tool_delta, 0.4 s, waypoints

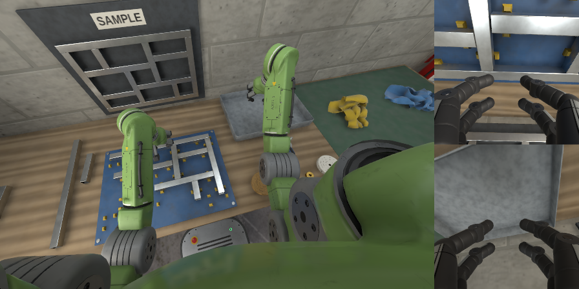R 183 485 550, 1 89 45, -100 0 2, 35, tips 18 -25 146, 18 26 146, -18 25 146, -18 -25 146. L -240 569 359, -10 92 37, -97 0 -26, 35, tips 18 25 146, 18 -25 146, -18 -25 147, -18 25 146. Base. Camera 663, 0 85 52, 100 0 0

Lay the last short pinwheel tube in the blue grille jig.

R500500500500500500499t500500500i500499500m500500500r500500500 L453640520499499499501t500499500i500500500m500500500r500500500 B500500500
